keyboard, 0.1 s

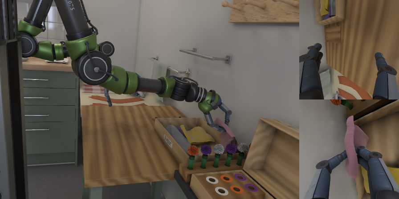R 326 328 856, 63 77 -12, -77 62 -15, 0, tips 0 -7 143, 12 8 145, -12 9 145. L -107 321 1138, 66 75 -2, -74 64 -17, 126, tips 0 75 145, 12 -74 147, -12 -74 147. Camera 455, 3 28 96, 99 -10 0

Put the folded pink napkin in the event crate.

R> d3 f4 w1
